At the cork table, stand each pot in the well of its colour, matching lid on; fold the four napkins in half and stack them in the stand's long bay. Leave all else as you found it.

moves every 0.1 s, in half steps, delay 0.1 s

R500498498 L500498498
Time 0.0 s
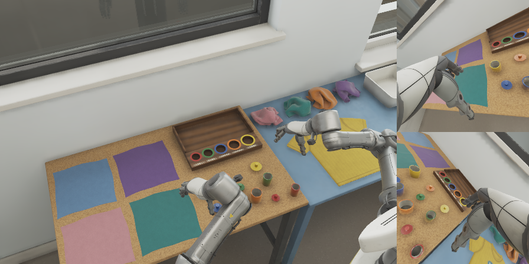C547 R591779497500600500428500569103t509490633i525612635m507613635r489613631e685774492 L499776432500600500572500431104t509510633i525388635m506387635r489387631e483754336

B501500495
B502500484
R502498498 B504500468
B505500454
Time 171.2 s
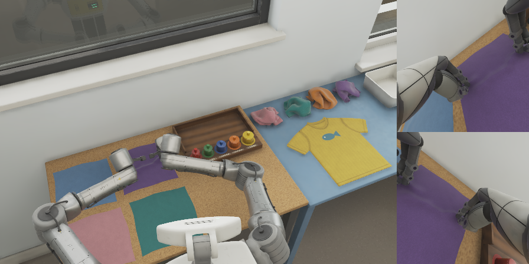C547 R456823521500600502463498593000t518548631i527557637m506547631r489545563e549795470 L416823505499600502537502407000t517458632i527445636m506450633r489455563e375767405

Rm500506503r500500502 Lt499503501
Lt500500501i499501500
Rt499496500m500506503 Li500499500
Lt498508503i501489503m501493502r500501503
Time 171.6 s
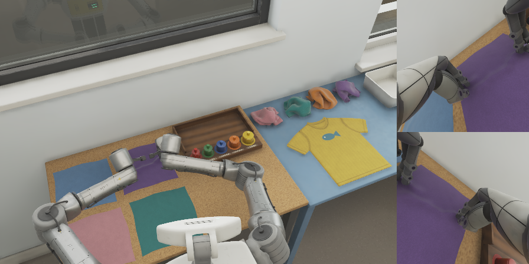C547 R456823521500600502463498593000t518547631i527556636m506548632r489545565e549795470 L416823505499600502537502407003t516464633i527444636m506445636r489457571e375767405

Lt496524503i503468504m502476504r500501520
Ri500498499 Lt494534501i502454501m501463503r498478550
Rt500500501i499498499 Lt495534498i498457497m500458499r497441554
Rt500501501 Lt497521497i497475496r498439535
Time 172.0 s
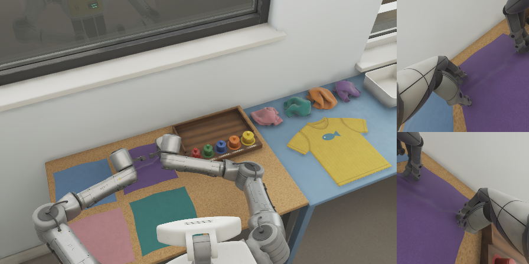C547 R456823521500600502463498593000t518543632i527554636m506553635r489545565e549795470 L416823505499600502537502407078t511498636i528400638m507407639r487435624e375767405

Lt498513497i497488497r502459509
Rm501499500 Lm500490498r502484499
Rt500501500 Lm500493498r502489498
Ri500499500 Lt500501500
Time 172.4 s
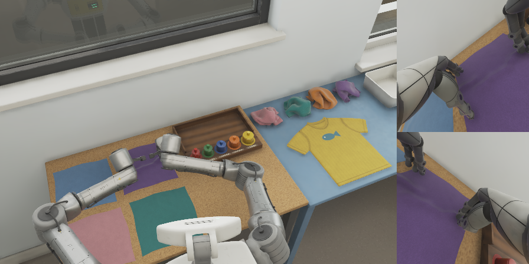C547 R456823521500600502463498593000t518544632i526555636m506554635r489545565e549795470 L416823505499600502537502407104t509510633i525388635m507390636r488393632e375767405

Rt498492503i502509503m500506502r500498503
Rt496476504i502531504m501524505r500496521 Lr500499500
Rt493457502i501546501m501538504r499515553
Rt493456497i500541497m500544499r498551561
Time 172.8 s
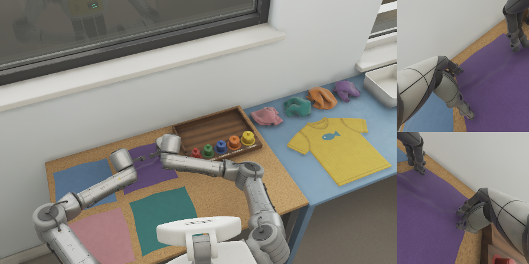C547 R456823521500600502463498593028t515528636i529576640m507569639r489540580e549795470 L416823505499600502537502407104t509510633i525388635m507387635r489386631e375767405

Ri497522497m499530497r499565540
Rt498486497i497515496r501547512
Rm499510497r501520500
Rm500507498r501511499
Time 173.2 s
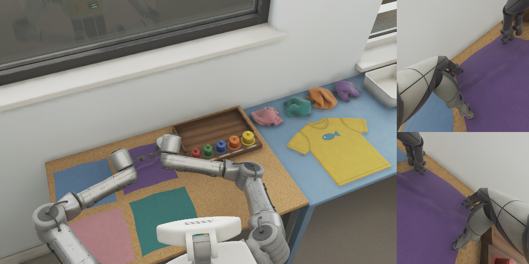C547 R456823521500600502463498593101t509491633i525609636m507607637r488604633e549795470 L416823505499600502537502407104t509510633i525388635m507387635r489387631e375767405

Rm500505499
Rt501506501i500495501m500496500r500498499 Lt501495501i500502501m500503500r500503500
Rt501509501i500491501m500492500r500492499 L500500498t501492501i500506500m500506500r500507500
R500500500498500500500t502511500i500489500m500489500r500490500 Lt502489500i500509500m500509500r500509500
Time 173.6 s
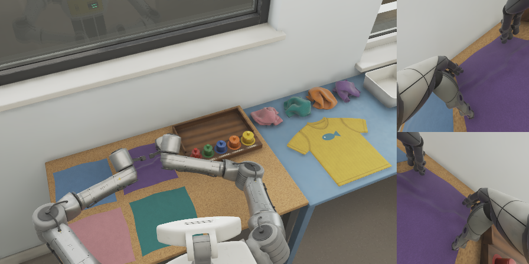C547 R456823521500600502463498593099t509494634i525609635m506609635r489609632e549795470 L416823505499600502537502407102t509507634i525390636m507389635r489388631e375767405

Rt502510500i500490500m500490500r500495500 L500502500t502490500i500509500m500510500r500510500
R500502502t500507500i500497500m500497500r500495500 L500502502498500500500t501497500i500504500m500505500r500505500
R500502502498500500500t500501500m500499500r500500499 L500502502t500497500i500505500m500505500r500505500
R500504502t500501500i500498500m500497500r500497500 L500502500498500500500t500497500i500501500m500501500r500504500
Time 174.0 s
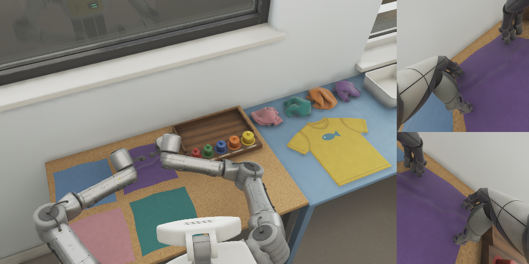C547 R456824522500600501463499593078t511505634i525599636m506600635r489600631e548795470 L415824506499600501537501407082t511497634i525399636m507399635r489399631e376767406

R500502502t500513500i500493500m500495500r500497500 L498504500t501484500i499507501m500504500
R500502500498500500500t500501500i500501500m500499500r500498500 L498502502498500500500t500499500i500502500m500502500
R500502500t500499500i500501500m500499500r500499500 L500502502m500502500
R500502502t499494500m500501500 Lm500501500
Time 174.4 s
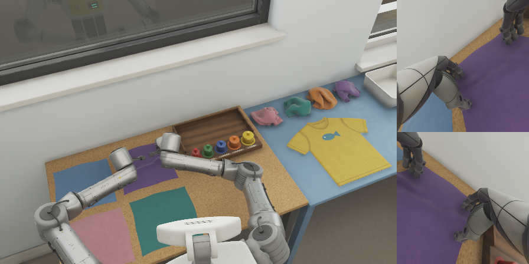C547 R456825523500600499463501593070t512510634i525597636m506597635r489598631e548795470 L415825506499600500537500407070t512490634i525404636m507402635r489402631e376768406

L500502500
L500500500500500498500
Rt500499500
L500498498500500500500
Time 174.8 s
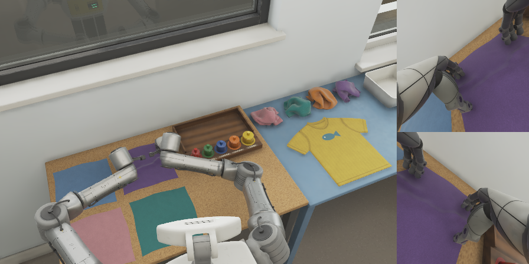C547 R456825523500600499463501593075t511506634i525597636m506597635r489598631e548795470 L415825507500600500537499407075t511495634i525403636m507403635r489402631e377768407

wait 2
R502500498
R502504498 L500502498
R500506498 L500506498
R500508498 L500506498
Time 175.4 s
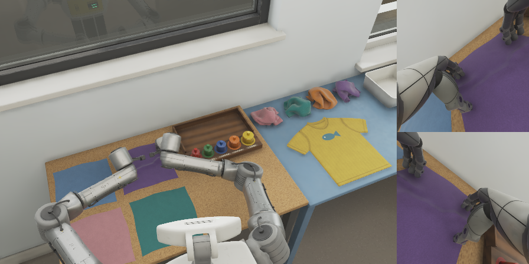C547 R456826523500600499463501593075t511506634i525597636m506597635r489598631e548795470 L415826507500600499537499407075t511495634i525403636m507403635r489402631e377768406

R500506498 L502506498
R502506498 L502506498
L502508498
R500504500 L502508498
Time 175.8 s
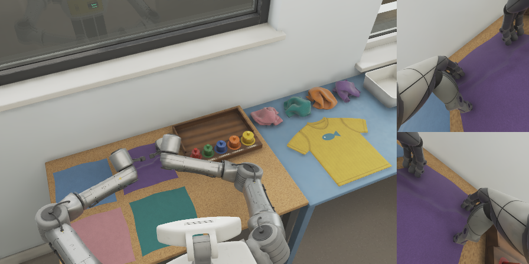C547 R456827523500600500463500593075t511506634i525597636m506598635r489598631e548796470 L415827507500600500537500407075t511495634i525403636m506403635r489402631e377769406

R500504500m500499501 L500508498
R500506500498500498500 L500510498
Rm501499501
R502508498
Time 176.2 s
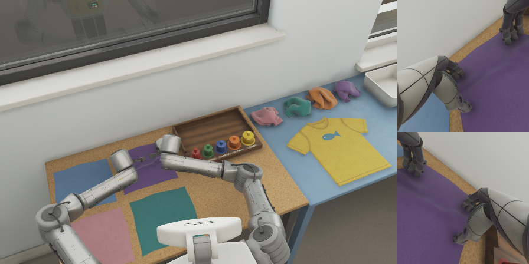C547 R456827523500600500463500593075t511505634i525596636m506597635r489598631e547796470 L415827507500600501537501407075t511495634i525403635m506403635r489402631e377770406

R502508498 Lm500501501
L502512498
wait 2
Rt500501500i500498500m500497501r500497500 Lt500497500i500502500m500503501r500503500
Rt501505500i500495500m500494500r500493500 Lt501494500i500506500m500506501r500506500
Rt501508500i500492500m500490500r500491500 L502510496t502490500i500509500m500510500r500509500
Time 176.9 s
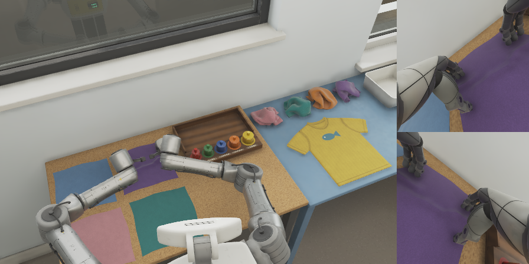C547 R456827523500600500463500593074t511506634i525596636m507597635r489597631e547796469 L415827507499600501537501407075t511495634i525404635m506403635r489403631e377770406

Rt502510500i500489500m500488500r500494500 L502510496t502488500i500511500m500512500r500510500
Rt500503500i500498500m500499500r500498500 Lt501487500i500506500m500505500r500503500
Rt501520498i499489499m500494499r500498500 Lt502471496i499516498m500508499r500502500
Rt503536492i498479497m500489498r500497500 Lt504457489i498525496m500513498r499502500
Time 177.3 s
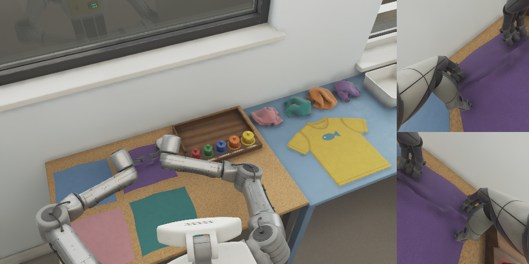C547 R456827523500600500463500593062t512512634i525591636m507591635r489589631e547796470 L415827507500600501537501407061t512488634i525411635m506410635r489413631e377770406

Rt504542488i498473496m500486498r500496500 L500510498t504459487i498525495m500515497r499505500
Rt502531489i498474495m500486498r500494500 Lt497516503i501497501m500502501r500503500
Rt499509498i499483497m500489499r500492500 Lt494532509i502485503m500495503r501500500
R502496498500500500500t497494505i500495500m500492501r500490500 L502498498500500500500i502480503m500492503r500499500
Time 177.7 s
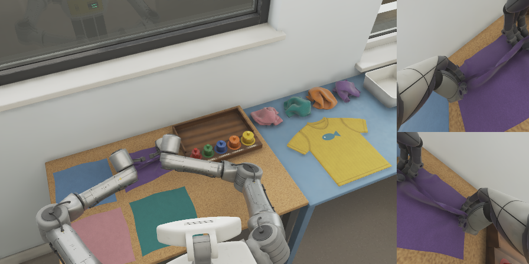C547 R456828523500600500463500593004t520553624i523568632m507577633r489584631e547796470 L415828507500600500537500407009t519453627i523431632m506422633r488417631e377770407

R500496500t497494505i500495500m500495501r500489500 Lt498514502i502483502m500493503
Rt498499501i500494499m500495500r500489500 Lt499509500i501490500m500495501
Rt499505499i500494499m500495499r500491500 Lt499508500i500501500m500496501
Rt499506499i500494499m500495500r500494500 L500504496t499506500i499504500
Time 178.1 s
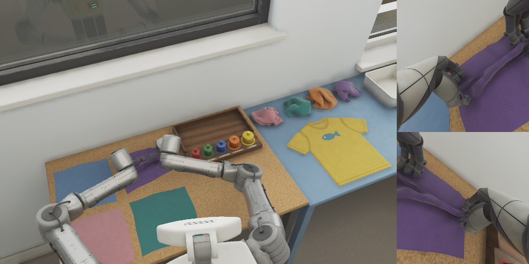C547 R456828523500600500463500593001t519548629i523563633m507568633r489571631e547796470 L415827507500600501537501407051t513481634i526410636m506417635r488416631e377770407

Rt499503499i500496499m500498500 Li499506500
Rt498499501i500497500m500499501r500497500
Rt498496502i500498500r500497500 Lt500500501i500504500
Rt498494503i500500501m500500501 Li500504500
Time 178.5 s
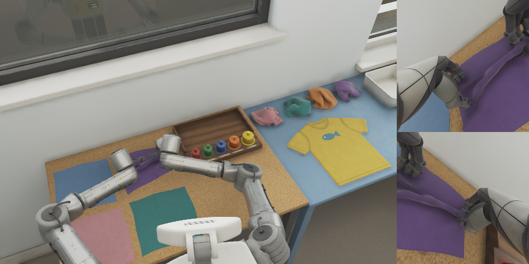C547 R456827523500600500463500593000t519548630i524563633m507565634r489564631e547796470 L415827507500600501537501407054t513485634i525414636m506416635r488416631e377770406

Rr500498500 Lt500499500
Rt499496502r500498500 L500504498t500499500i500501500
Rt499497501 Li500499500
Lt500498500
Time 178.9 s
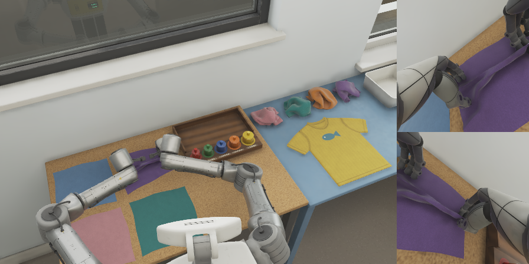C547 R456827523500600500463500593006t517541633i524562634m507565634r489561631e547796470 L415827507500600501537501407052t513485634i525417636m506416636r488416631e377770407

Rt499497501i501501501r500499500
R500502498t500504499i500498500m500498500 Lt501496500i500505500m500503500r500503500
R500504498t501513495i499493498m500495499 L500506498t501494500m500505500r500505500
R500508498t502523490i498488495m499492497r500499500 L500508498i500506500m500505500r500505500
Rt502520491i498487495 Lt501494500i500506500m500506500r500505500
R502508498t502519491 L500510498i500507500m500506500r500505500
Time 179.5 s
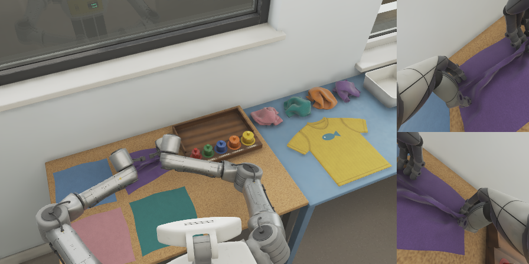C547 R455827523500600500463500593000t518545632i524561634m506562634r489560631e547796469 L415827507500600501537501407047t513483635i525420636m506419636r488420631e377770407

Rt502519491i499487495m500495498r500499500 Lt501493500i500507500m500506500r500505500
Rt502520491 Li499503499m500506499r500505500
R500510498t502520491m500494498 Lt501492499m500506500r500505500
Rt502520491r500499500 Lt502491499m500505500r500505500
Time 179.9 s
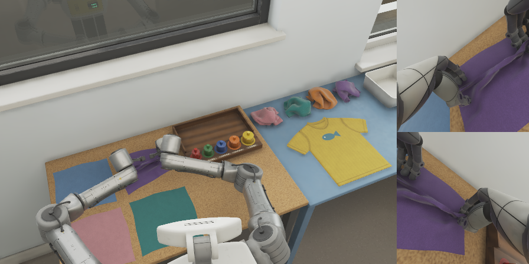C547 R456827523499600500463500593000t518546632i525561634m506561634r489559631e547796469 L415827507500600501537501407040t513481635i525423636m506426635r489427631e377770407

Rt502520491 Lm500505500r500505500
Rt502520491i498486495 Lm500505500r500505500
R500508498t502520491 Lt501492500m500505500r500505500
Rt502520491 Lm500505500r500505500
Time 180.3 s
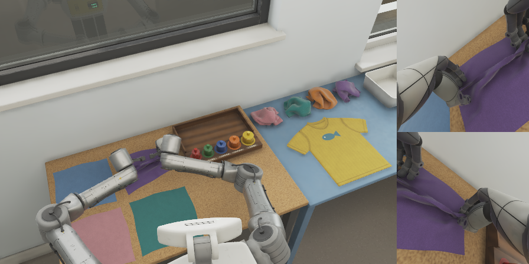C547 R456827523499600500463499593000t518546632i525560634m506561634r489558631e547797469 L415827507500600500537500407035t514479635i524425635m506431635r489433631e377770407

Rt502521491r500499500 Lt502491499m500500499r500505500
Rt502521491m500494498 Lt502489499m500498500r500505500
Rt502521491 L500508500r500505500
Rt502521490i497486494m500493497 L500508500r500505500
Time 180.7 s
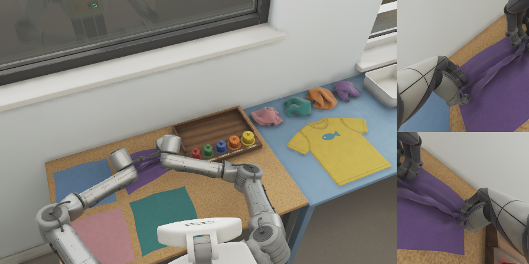C547 R456827523500600500463500593000t518546632i525560635m506561634r489557631e547796469 L415827507500600500537500407032t514477635i524425635m506433635r489440631e377770407

Rt502521490r500499500 Lt502489499r500505500
Rt502522490 Lt502488499r500505500
Rt502522490 Lr500504500
Rt502521490 Lt502487499
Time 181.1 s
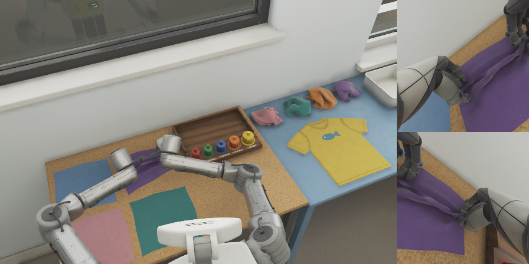C547 R456827523500600500463500593000t518546632i525560635m506561635r489556631e547796469 L415827507500600500537500407032t514476635i524425635m507432635r489446632e377770407

Rt502521490 L500508502t502486499
Rt502521490
Rt502521490 Lt503484498
Rt502521490 L500508500t503483498
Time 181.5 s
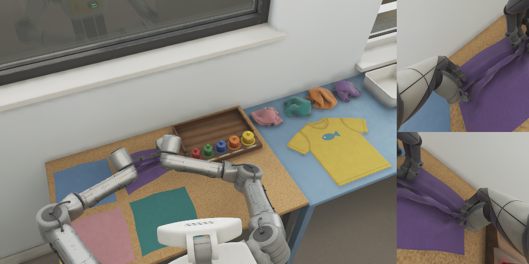C547 R456827523500600500463500593000t518546632i525560635m506561635r489556631e547796469 L415827507500600499537499407031t514475636i524425635m507432636r489448632e377770407

Rt502521490 Lt503483498
Rt502521490 Lt503485498
Rt502521490 Lt503486498
R498508498t502521490 Lt503486498
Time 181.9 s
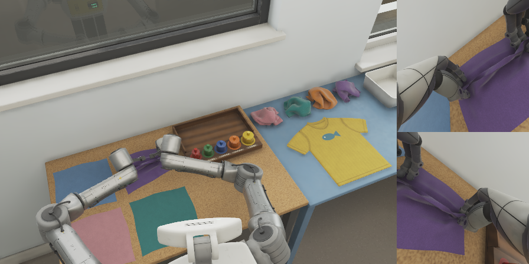C547 R456827523500600500463500593000t518546632i525560635m506561635r489556631e547796469 L415827507500600500537500407023t515468637i524425635m507432636r489448632e377770407

Rt502521490 L500506502t502487498
Rt502521490 Lt503486498
Rt502522490 Lt502488498m500501500r500498500
Rt502522490 L498508500t502483494i500506499m500504498r500486500
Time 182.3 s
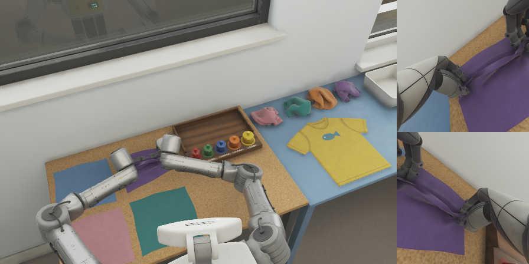C547 R456827523500600500463500593000t518546632i525560635m506561635r489556631e547796469 L415827507500600500537500407016t517461636i524425635m507432636r489448632e377770407

Rt502522490 Lt503474489i499512497m500507497r500487500
Rt502521490 Lt504469485i499515496m500509497
Rt502522490 Lt502480490
R500506498t502522490 L502504498t502481490
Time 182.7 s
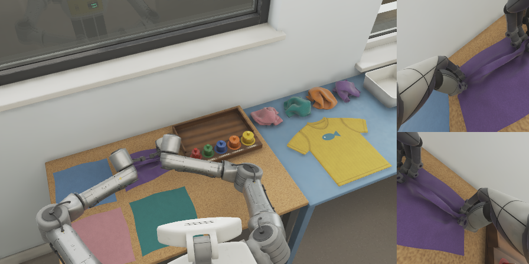C547 R456827523500600500463500593000t518546632i525560635m506561635r489556631e547796469 L415827507500600500537500407000t519445631i524430634m507435634r489435632e377770407

Rt502522490 L502506498t502481490
Rt502521490 L500508498t502481490
Rt502521490 Lt502481490
Rt502522490 Lt502481490
Rt502522490 Lt502481490
R500508498t502521490 Lt502481490
Rt502521490 Lt502481490
Rt502522490 L500510498t502481490
Rt502522490 Lt502481490
Rt502521490 Lt502481490
Rt502521490 L500508498t502481490
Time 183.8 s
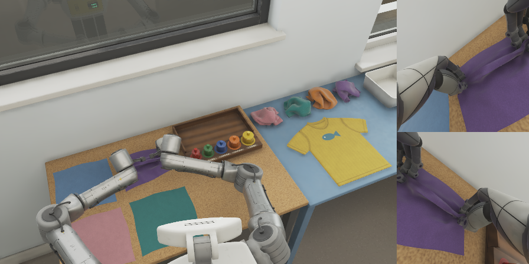C547 R456827523500600500463500593000t518546632i525560635m507561635r489556631e547796469 L415827507500600501537501407000t519445632i524431634m507436634r489435632e377770407

Rt502521490 Lt502481490
Rt502522490 Lt502481490
Rt502522490 Lt502481490
Rt502521490 Lt502481490
R500506498t502521490 Lt502481490
Rt502521490 Lt502481490
Rt502522490 Lt502481490
R500508498t502522490 Lt502481490
Rt502521490 Lt502481490
Rt502521490 Lt502481490
Rt502521490 Lt502481490
Rt502522490 Lt502481490
Rt502522490 Lt502481490
Rt502522490 Lt502481490
Rt502521490 Lt502481490
Rt502521490 Lt502481490
Rt502521490 Lt502481490
Rt501516494i498491497m500498499r499505501 Lt500487493i499507498m499503499r500497500
R498506498496500498500t496489503i500514503m500519503r499522504 L500510498494500498500t496511501i500493501m500488501r500487501
R498508498494500498500t493460504i500540503m500538503r500545502 Lt493540504i500477502m500478502r500472501
R500508500496500498500t491449501i500549500m500542501r500545499 L500508498496500498500t492548503i501472502m500473502
Rt494460498i500551496m500537499 Lt494538501i501470501m500475502
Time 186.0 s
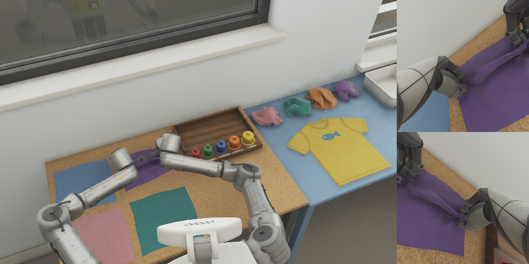C547 R455827523500600498463501593021t516533636i524567637m506575636r488580636e547796470 L415827507500600499537499407013t517457633i524428634m507428634r488420633e377770407

Rt497480497i500538491m500529495r500513497 Lt496524498i501476499m500476499r500492498
Ri500511497m500527496 Lt499508499i501481498m500479499
Ri500495502m500522496 Li500487497m500482498
Rt500499500i500491504 Lt500499500i500494498m500486499
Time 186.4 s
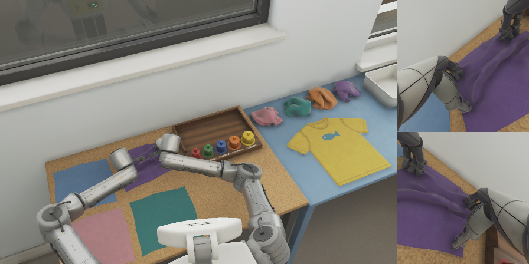C547 R456827523500600499463501593103t509492634i524621632m507614634r488610632e547796470 L415827507501600499537499407081t511497634i525397635m507403634r488403631e377770407

Ri500493502m499505499 Lt500494500i500505501m500499501r500502500
Ri501493502m500494502 Lt501487500i500512503m500505502r500504500
Ri501493502m500488504 L500506498t501481500i499515503m500509502
R502506496i501493502m500488503 L502506496t500486500r500503500
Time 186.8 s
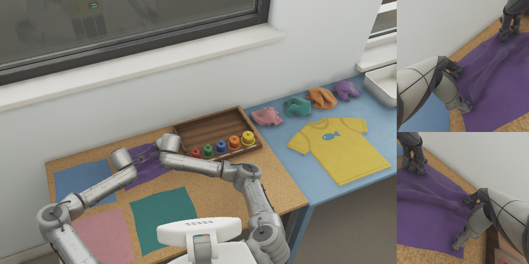C547 R455828524500600498463502593103t509491633i525615634m506624632r488611632e547796470 L415827507500600499537499407077t512492634i525396635m507401633r488404631e377770407

Ri500493502m500487503 L502506496t500495500m500508501r500504500
Ri500494502m500486503 Lt499500500i500508500m500507501r500506500
Rm500486503 Lt499503499m500506500r500506500
Rm500485503 Lt499503500
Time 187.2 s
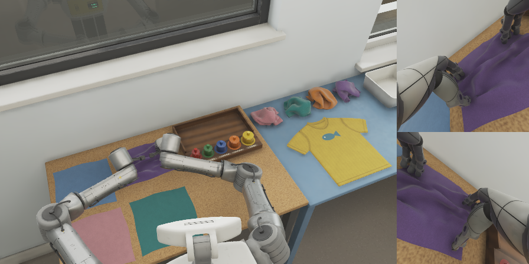C547 R455828524500600499463501593103t509492634i525610635m506618634r488611632e547796470 L415827508500600500537500407059t513481634i524403636m507407635r489410631e377770407

Rm500485502 Lt499503500r500503500
Rm500485502 L502506494m500504500
R502508496i499498501m500485502 Li500503500
Ri499499501 L502506496t500502500
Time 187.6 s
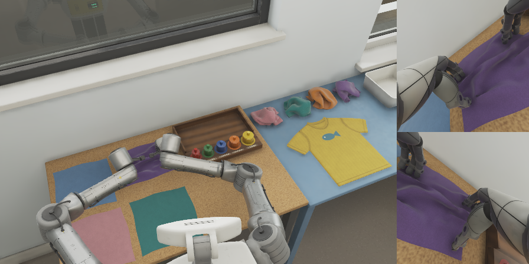C547 R455827524500600500463500593103t509492634i525608636m506613635r488611632e547796470 L415827507500600500537499407060t513484634i525405636m507411635r489414631e377770407

Rm500486502
Ri500501500
L502508496t499506500i500503500m500495501r500492500
Ri500503499 L502510496t499509500i500499500m499491501r500488500
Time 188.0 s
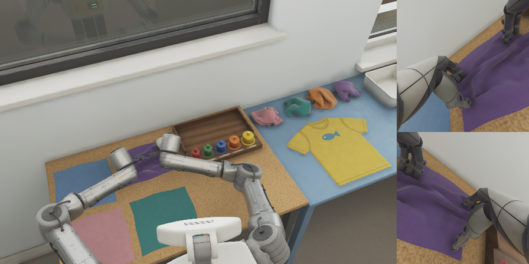C547 R455827524500600500463500593101t509492634i524607637m506611635r488611632e547796470 L415827507500600499537499407061t513486634i525405636m507411635r489414631e377770407

Lt499509500i500498500m499488501r500489500
R502508496m500488501 Lm499487501
Ri500501500m500489501 Li500499500m500487501
R500510496 L500512500m500488501
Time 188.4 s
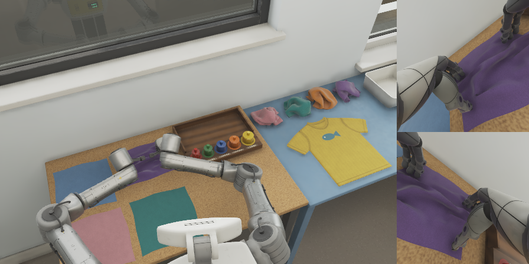C547 R456827523500600499463500593101t509491634i525610636m506609636r488611632e547796470 L415827507500600500537499407075t511495634i525403635m506406635r488402631e377770407

Lm500489501
Rm500491501 L500510498m500489501
Rm501492501 Lm500489501
L500508500m500489501
Rm501493501 Lm500489501
R502508498 Lm500489501
Rm500494501 L500506500
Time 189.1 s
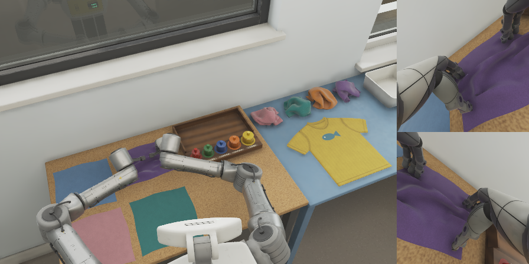C547 R456827523500600499463501593101t509491633i525610635m507608636r488611632e547796470 L415827507500600499537499407077t511496634i525402635m506403635r488402631e377770407

Li501500500
R500508496m500495500
Lm501491501
Rm500496501
Li499500500
hold
Rm501496501
R500504498t501504500i500499500m500495500r500498500 L500504500m500497500r500501500
R502498498t501507500i500495500m500493500r500494500 L500498500t500493500i500504500m500501500r500505500
